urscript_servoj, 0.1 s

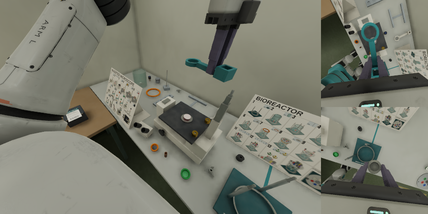R joints 123 63 -107 112 108 -96 48, 399 -298 1075, 0 0 -100, 0 -100 0, 50. L joints 127 13 -106 57 124 -105 109, 518 111 1221, 0 0 -100, 91 -41 0, 19. Torso joints 388. Base. Head 36 42. Camera 138 49 1364, 60 44 -67, 59 -81 0
servoj([2.1483, 1.0964, -1.8632, 1.9611, 1.8908, -1.6790, 0.8427]) # right
rq_move(155) # right
servoj([2.2225, 0.2325, -1.8509, 0.9947, 2.1650, -1.8280, 1.8996]) # left
rq_move(217) # left
set_torso([0.388])
set_base([0.000, 0.000, 0.0000])
set_head([0.6296, 0.7344])

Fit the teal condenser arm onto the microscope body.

servoj([2.1494, 1.0956, -1.8624, 1.9612, 1.8928, -1.6802, 0.8440]) # right
rq_move(173) # right
servoj([2.2109, 0.1626, -1.8706, 0.9718, 2.1943, -1.7859, 2.1110]) # left
rq_move(255) # left
